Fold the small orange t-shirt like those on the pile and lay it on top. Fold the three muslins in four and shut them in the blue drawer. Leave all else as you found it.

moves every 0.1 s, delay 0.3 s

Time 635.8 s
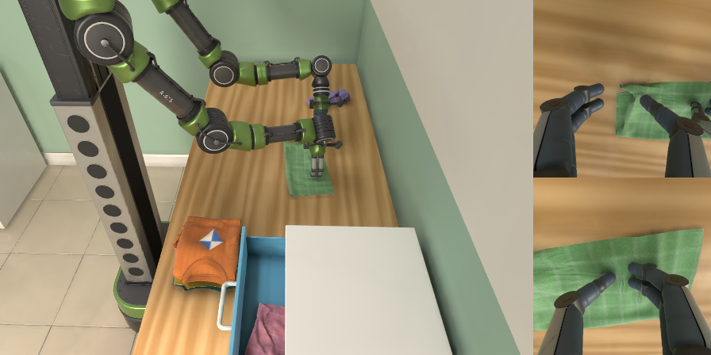C542 R543744521500600497504497400016t500482645i512517646m488515646e462671482 L551732565503600500499500400047t500533645i512468647m488468646e463674580

R499487500t500487499 L487486515494500496500t500498500i500503500m500502500
R498485500t500496500 L485485517493500496500t500496499i500503499m500503499
R498484500t500501500 L484485518492500496500t500489496i500509497m500509497
R497485501501500500500t500502500 L483486518490499496500t500499500i500501500m500501500
R496485503 L483486518488499496500t500494498i500505499m500505499
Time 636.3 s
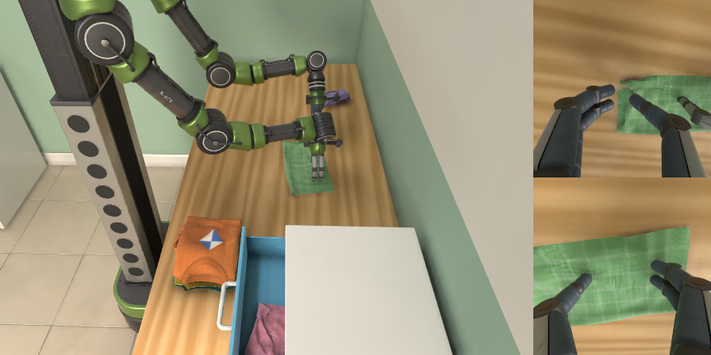C542 R543741521500600497503497400084t500447645i512548647m488548647e462671482 L548729569506600495499495400020t500519645i512482646m488482646e459676582

R494485505 L483486518487499497500t500504503i500498502m500498502
R492485508501499500500 L484486518487499497500t500499500i500501500m500501500
R490485510 L483486518487499497500t500504502i500497501m500498501
R489485513502500500500 L482487518487499497500
R487486514 L483487517487499497500i500498501m500498501
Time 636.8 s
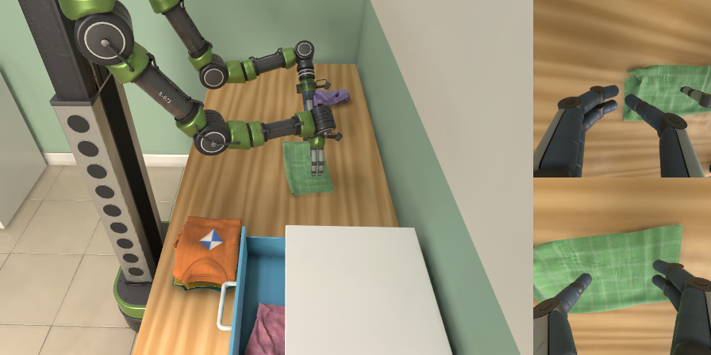C542 R542735522500600498504498400085t500448645i512550647m488550647e460672482 L542723576512597480499480402008t500512644i512487645m488487645e451679586

R487488514 L484489515488499497500
R489490512501499500500 L487491513490499498500
R492492509 L491493509493500499500
R494495505 L494495505496500499500
hold
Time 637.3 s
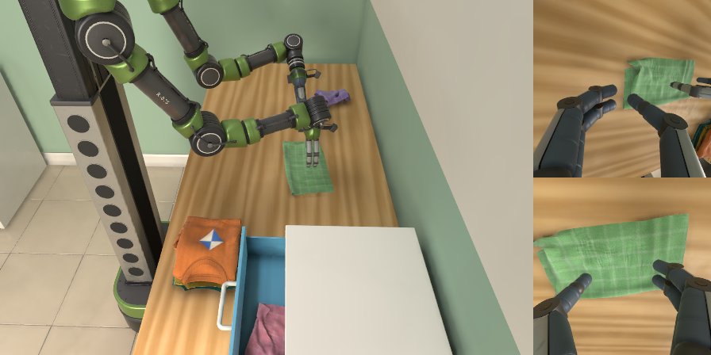C542 R538730528500600499504499400084t500448645i512550647m488550647e457674483 L535717583517591462500462407014t500516645i512484647m488485646e446681589

hold
hold
hold
hold
R498505501
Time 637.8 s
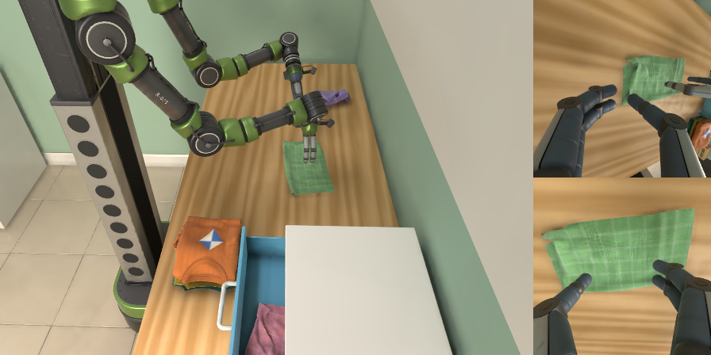C542 R536728530500600500505500400084t500448645i512550647m488550647e455674483 L533715586518588457499456410014t500516645i512484647m488485646e444681591

R498511502
R497520504
R497527505499499500500
R497531504
R497532502
R498528501
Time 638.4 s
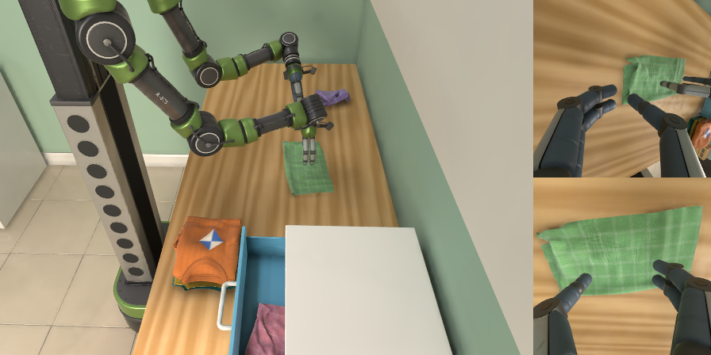C542 R536731531500600500505500400084t500448645i512550647m488550647e455674484 L533715586518588457499456410014t500516645i512484647m488485646e444681591

R499522500
R499513500
hold
hold
hold
